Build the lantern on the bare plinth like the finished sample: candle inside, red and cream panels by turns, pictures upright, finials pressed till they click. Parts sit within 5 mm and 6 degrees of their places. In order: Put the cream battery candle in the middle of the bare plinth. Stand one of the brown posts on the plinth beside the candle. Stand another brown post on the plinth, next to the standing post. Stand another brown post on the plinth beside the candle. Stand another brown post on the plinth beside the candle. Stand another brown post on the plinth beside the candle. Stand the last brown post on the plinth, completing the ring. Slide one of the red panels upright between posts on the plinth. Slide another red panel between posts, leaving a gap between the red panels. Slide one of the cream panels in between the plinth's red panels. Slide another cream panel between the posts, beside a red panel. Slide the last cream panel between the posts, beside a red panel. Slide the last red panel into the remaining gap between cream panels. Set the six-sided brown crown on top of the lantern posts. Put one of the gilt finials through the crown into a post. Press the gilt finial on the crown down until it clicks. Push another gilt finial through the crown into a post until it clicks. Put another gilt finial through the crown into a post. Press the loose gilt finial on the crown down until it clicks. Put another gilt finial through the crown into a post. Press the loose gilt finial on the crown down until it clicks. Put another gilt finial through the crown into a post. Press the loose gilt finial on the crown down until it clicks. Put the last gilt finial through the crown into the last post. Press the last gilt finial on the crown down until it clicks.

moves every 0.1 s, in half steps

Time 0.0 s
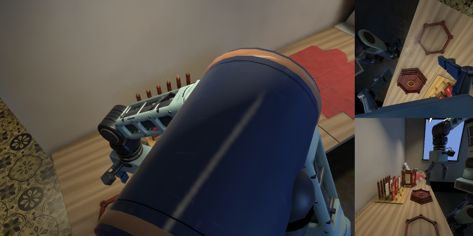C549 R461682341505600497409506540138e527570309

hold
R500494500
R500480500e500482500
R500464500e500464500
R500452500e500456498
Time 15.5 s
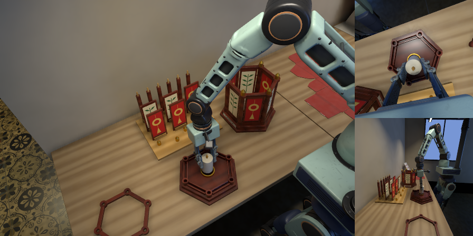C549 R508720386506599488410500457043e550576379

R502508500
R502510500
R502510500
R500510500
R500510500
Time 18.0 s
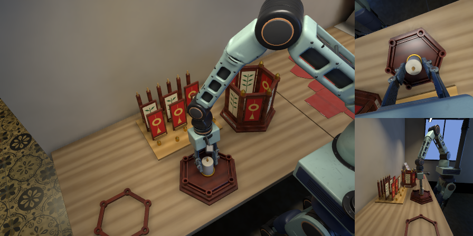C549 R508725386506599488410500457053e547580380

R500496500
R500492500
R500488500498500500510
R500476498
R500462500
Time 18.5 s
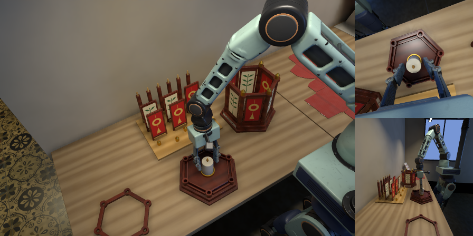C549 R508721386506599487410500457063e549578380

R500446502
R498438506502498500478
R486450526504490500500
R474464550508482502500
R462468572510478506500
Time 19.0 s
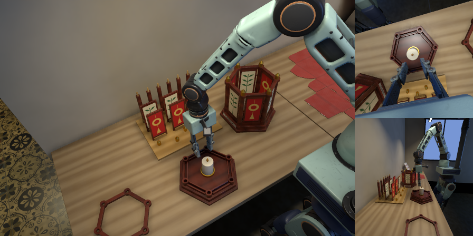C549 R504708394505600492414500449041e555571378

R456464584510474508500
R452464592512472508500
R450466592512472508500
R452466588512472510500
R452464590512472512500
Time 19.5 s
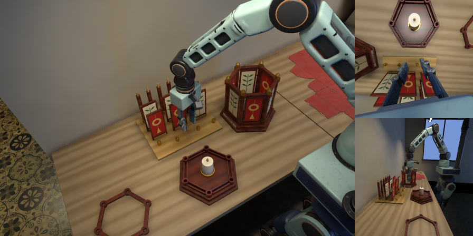C549 R491698419497600503431500428041e555573385

R452466592510470512500
R450470590510472512500
R450474592510472514500
R450476592508470514500
R448480596508470514500
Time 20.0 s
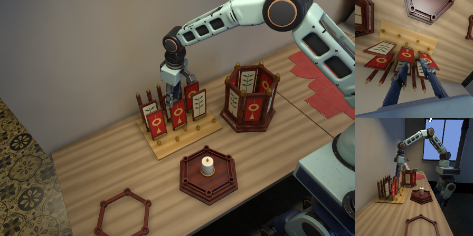C549 R479691441486599507451500413041e556580397

R448484594508470516500
R448484594508470516500
R450484592506472516500
R452488586504474516500
R458492574504478514500
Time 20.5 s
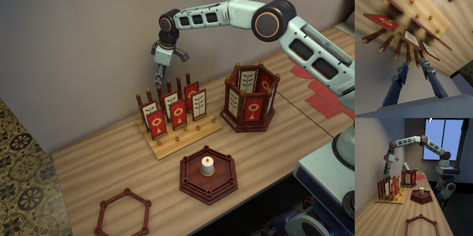C549 R464686468470595506479499402041e555598412

R474502548504486510500
R486512522502492506500
R494510508
hold
hold
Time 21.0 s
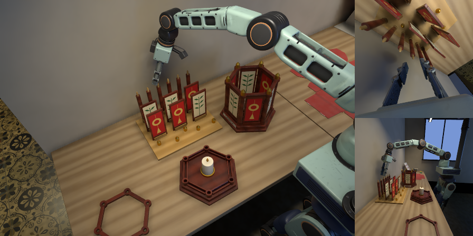C549 R461688473467594505484500401041e553607416

hold
R498512500
R498528498
R500546498
R500554500
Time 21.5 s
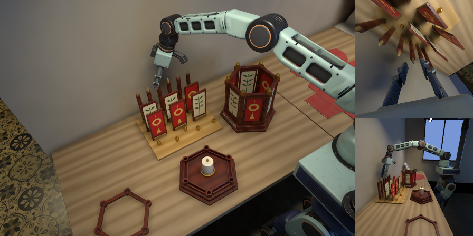C549 R461694473467594505484500401041e553609417

R500556500
R500550500
R500540500
R500526502
R500514500
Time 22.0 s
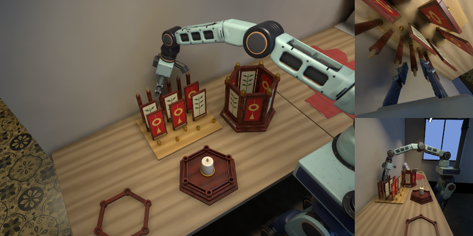C549 R461706473467594505484500401041e552615418

R500504500
hold
R500500500500500500472
hold
hold
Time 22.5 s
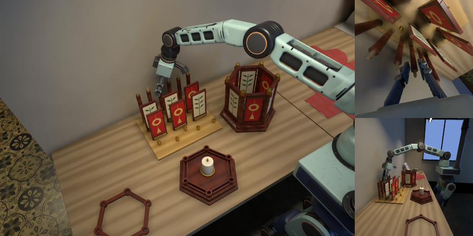C549 R461706473467594505484500401022e552615418

hold
hold
hold
hold
R500500500500500500490
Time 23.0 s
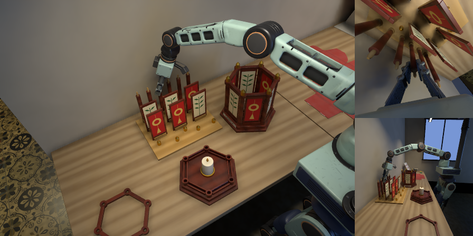C549 R461706473467594505484500401018e552615418

hold
hold
hold
hold
R500482500
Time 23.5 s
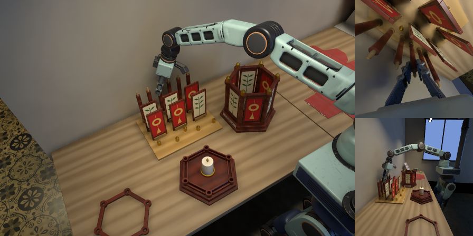C549 R461706473467594505484500401018e552615418

R500462500
R502442498
R502434494500502500500
R506414486500504500500
R508400480500504500500
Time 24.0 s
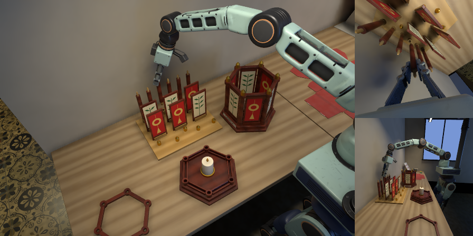C549 R462690472466594506482500402018e554604416

R510390478500504500500
R510392476498506498500
R512394470498508498500
R516400460500510500500
R524426440500514500500
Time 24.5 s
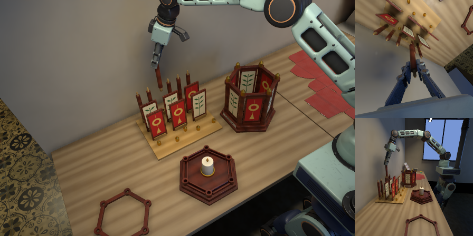C549 R465659463467594509474500403018e560585407

R530452422498520498500
R536484410498524498500
R540504402500526498500
R544516400500526498500
R544522398498526498500
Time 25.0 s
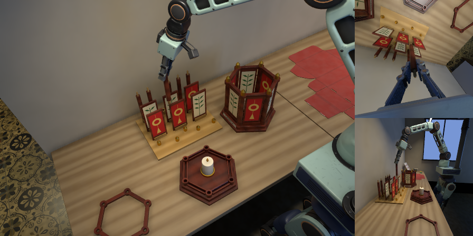C549 R476657437470594517453500412018e570563388

R542528400498526498500
R542530402498528498500
R542530402500528498500
R542530402500526498500
R540532402498526498500
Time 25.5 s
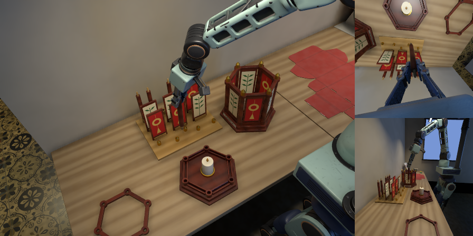C549 R487665410475594524432500427018e576555370

R540532400498528498500
R542532402498528498500
R540532402500526500500
R540536404500526500500
R540540404498526498500
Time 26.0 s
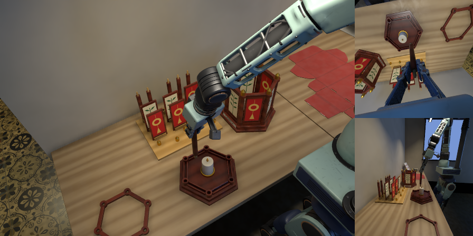C549 R498674383481594530416500446018e579552356

R538546408498526498500
R536554412498524498500
R532560422498520500500
R528564434500518500500
R516554458500512500500e466520478
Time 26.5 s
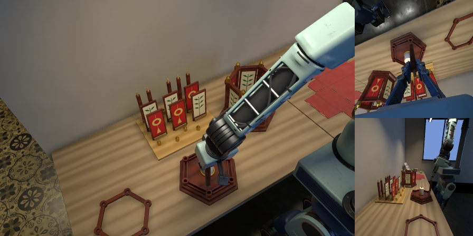C549 R507690362488594533407501463018e573556345

R508540482
R504522498
R500506498498500500500
hold
hold
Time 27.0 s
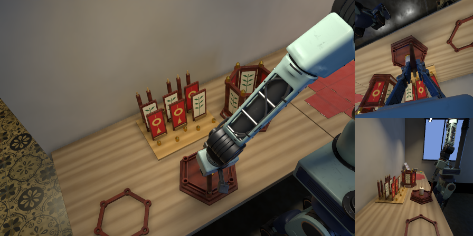C549 R507694360488594532407501464018e569558344

R500500502
R498504500
R498506498
R498508498
R500510500
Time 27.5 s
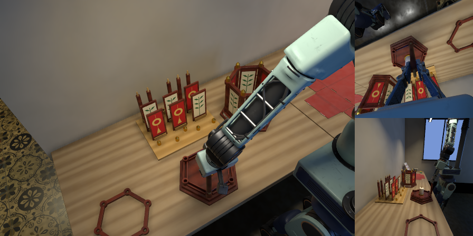C549 R507695360488594532407501464018e568558344

R500510500
R500500500
hold
hold
hold
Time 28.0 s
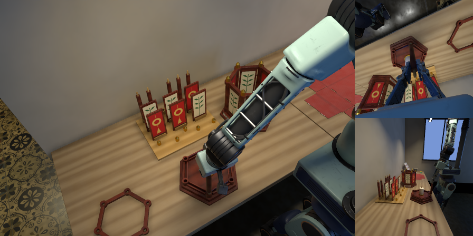C549 R507696360488594532407500464018e568559343

hold
hold
hold
R500494500
R500490500
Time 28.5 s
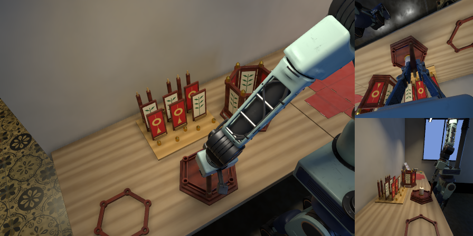C549 R507695360488594532407500464018e568559344

R500488500
R500490502
R500494502
hold
hold
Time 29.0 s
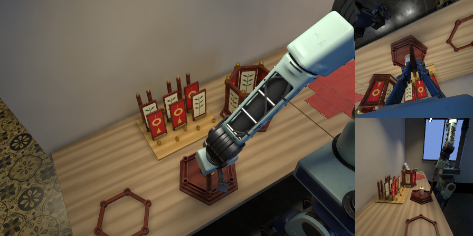C549 R507693361488594532407501464018e570558344

hold
R500504498
R500508498
R500510498
R500512498
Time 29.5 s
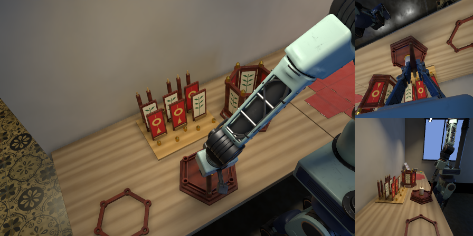C549 R507695360488594532407501464018e569558344

R500512500
R500510500
R500500500
hold
hold
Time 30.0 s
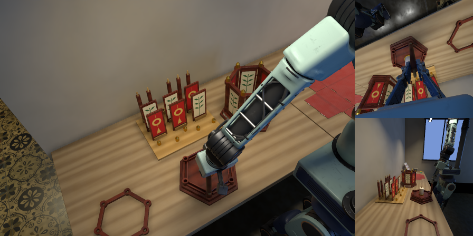C549 R507696360488594532407500464018e568559343

hold
hold
hold
R500494500
R500488500
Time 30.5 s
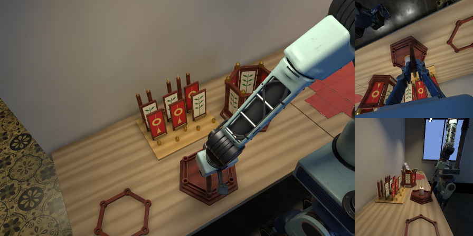C549 R507695360488594532407500464018e568559344

R500488502
R502492502
R502494502
hold
hold
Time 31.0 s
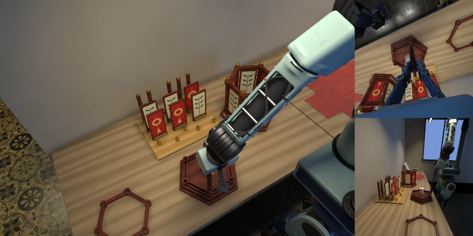C549 R507693361488594532407501464018e570557344

hold
R498502498
R498506498
R498510498
R498510498
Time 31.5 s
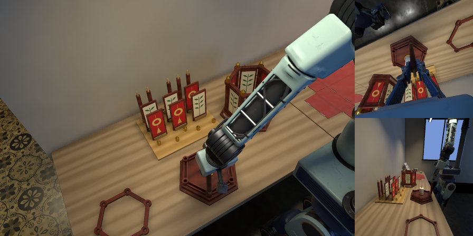C549 R507695360488594532407501464018e569558344

R500510500
R500512500
R500512500
R500500500
hold
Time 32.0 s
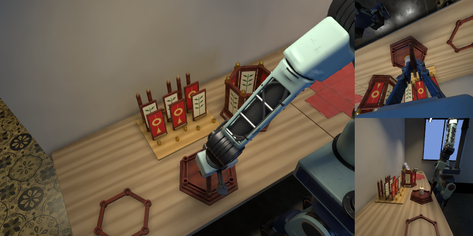C549 R507696360488594532407500464018e568559343

hold
hold
hold
hold
R500494498
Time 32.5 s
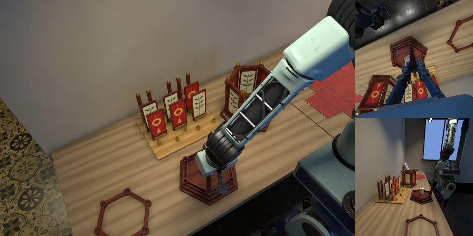C549 R507696360488594532407501464018e568559343

R500488500
R502488502
R502490502
hold
hold
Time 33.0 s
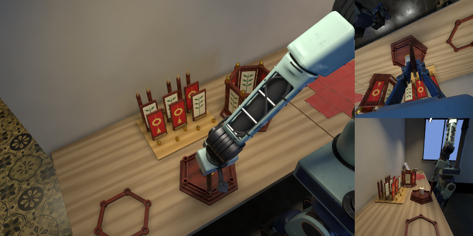C549 R507693361488594532407501464018e570558344

R500500500
hold
hold
R498504498
R498508498
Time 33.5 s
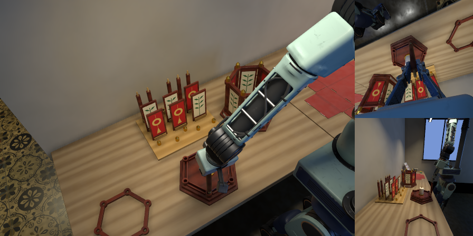C549 R507694360488594532407501464018e569558344

R498510500
R498510500
R500512500
R500512500
R500500500
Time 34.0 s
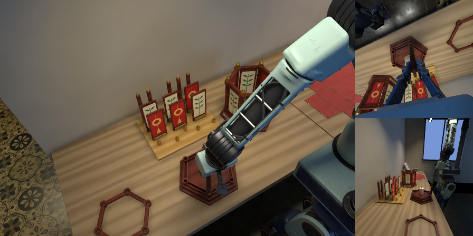C549 R507696360488594532407500464018e568559343

R500500500
hold
hold
hold
hold
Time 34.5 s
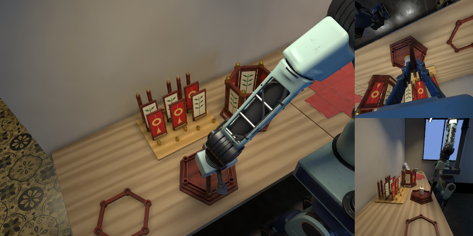C549 R507696360488594532407500464018e568559343

R502492502
R504486504502500502500
R502490504
R500496502
hold
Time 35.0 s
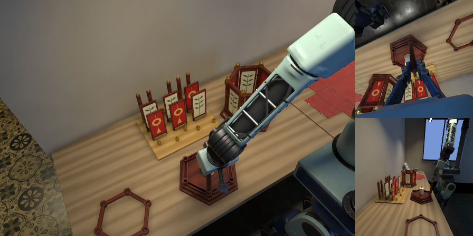C549 R507694361487593533407500464018e570558344

hold
hold
R500504500
R500508502
R500510502
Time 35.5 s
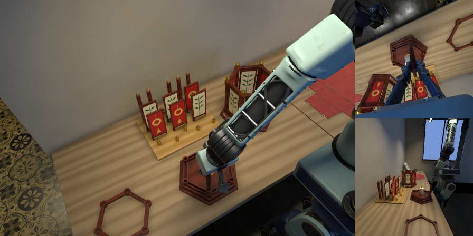C549 R507695361487593533407500464018e569558343

R500512500
R500512500
R500510500
R500510500
R500510500
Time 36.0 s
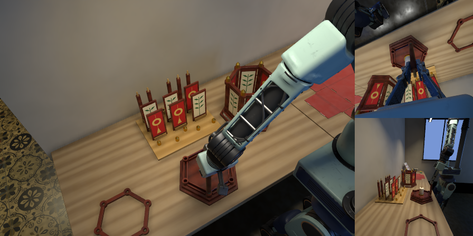C549 R507698361487594533407500464018e567560342

R500510500
R500510500
R500510500
R500510500
R500510500
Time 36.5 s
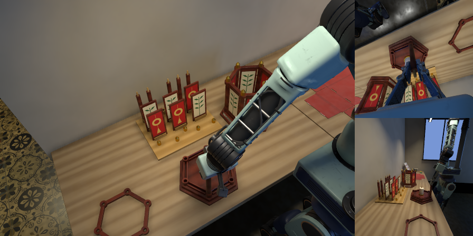C549 R507700361487594533407500464018e565561341

R500508500
R500506500
hold
R500500500
hold
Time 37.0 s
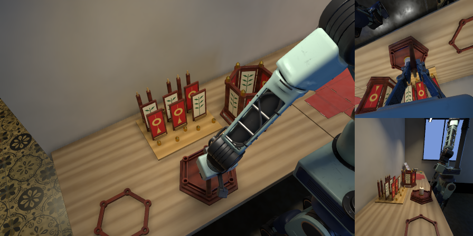C549 R507701361487593533407500464018e564561341

hold
hold
hold
hold
R500500500500500500510
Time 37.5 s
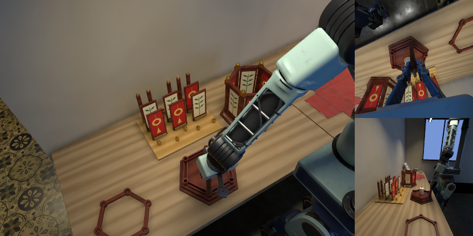C549 R507701361487593533407500464018e564561341

hold
hold
hold
hold
hold
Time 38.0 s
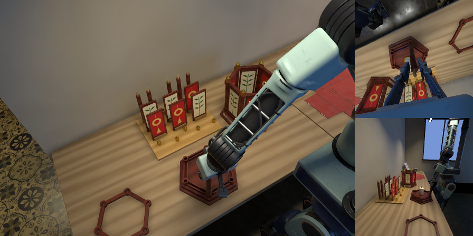C549 R507701361487593533407500464028e564561341

hold
hold
R500498500
R500494500
R500490500500500500513
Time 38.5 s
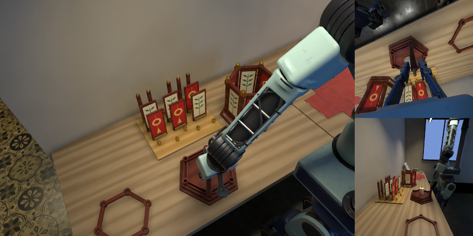C549 R507700361487593533407500464028e565561341

R500478500
R500464500
R500450500
R500438502
R496448516500496498500
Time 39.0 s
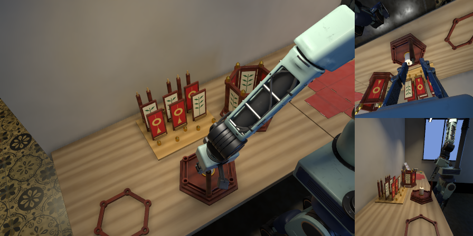C549 R507688362487593533407499464041e573556345

R490470534500492498500
R482490562500484500500
R476498584500476500500
R472500598500474500500
R470500602500472500500
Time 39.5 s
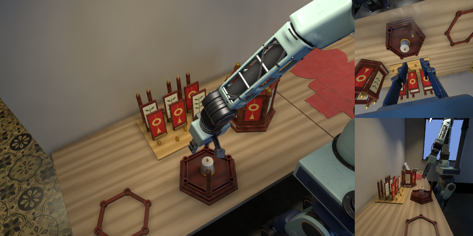C549 R501686382482594529415500447041e574555354

R470500604502472500500
R470500604502472502500
R470500604500470502500e494512578
R470500602500470500500e496516584
R468500606500472500500e498522586
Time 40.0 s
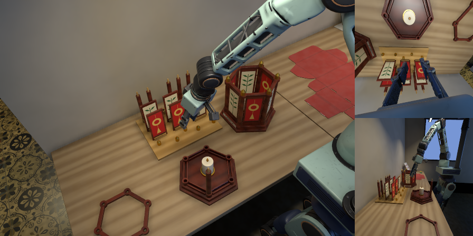C549 R492686411475594523433500426041e571558373

R470500604500472500500e502526588
R470500602502470502500e506530590
R470500604502470502500e508538592
R470502604500470500500
R470500606500470500500
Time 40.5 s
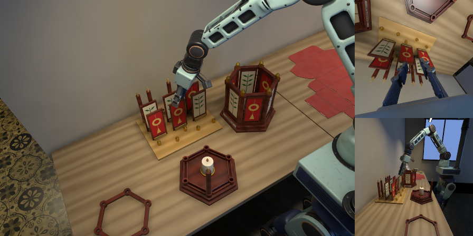C549 R484686439470594515456500410041e572568399

R470500604500472502500
R470500602500472502500
R468502602502470502500
R468500604502470502500
R470500598502474502500
